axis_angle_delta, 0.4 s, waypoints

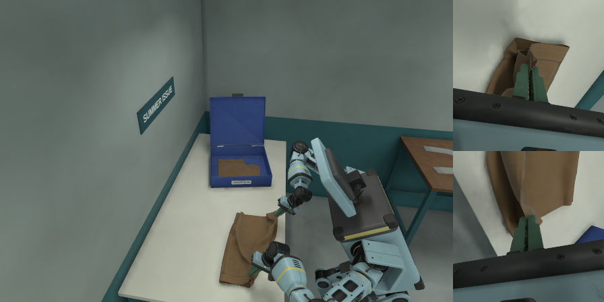R 438 -148 99, 57 -1 -82, 82 3 57, 2. L 541 220 75, 51 0 -86, 86 2 51, 4. Base. Camera 528 1053 1292, 14 -82 -55, -99 -17 1

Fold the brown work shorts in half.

right position: -1.2 0.0 -2.6; gripper: 0.2
left position: -0.4 0.1 -1.0; gripper: 0.1
